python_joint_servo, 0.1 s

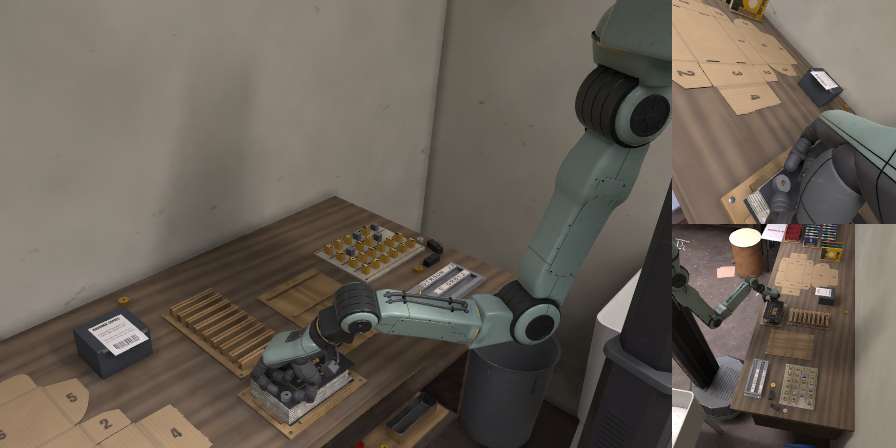R joints -70 8 99 -21 -76 34, 315 493 52, 0 0 -100, 81 58 0, 15, tips 22 32 129, 23 80 131, 8 52 89, -13 48 79. Torso joints 756. Base. Camera -426 928 899, 71 -52 -48, -57 -82 3
arm.servo_j([-1.225, 0.141, 1.727, -0.362, -1.331, 0.588])
arm.gripper.move(0.015)
arm.move_thumb(0.022, 0.032, 0.129)
arm.move_index(0.023, 0.080, 0.131)
arm.move_middle(0.008, 0.052, 0.089)
arm.move_ring(-0.013, 0.048, 0.079)
torso.move(0.756)
base.move(0.000, 0.000, 0.000)

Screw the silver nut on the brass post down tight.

arm.servo_j([-1.198, 0.128, 1.736, -0.297, -1.287, 0.474])
arm.move_middle(0.008, 0.053, 0.090)
arm.move_ring(-0.013, 0.048, 0.080)
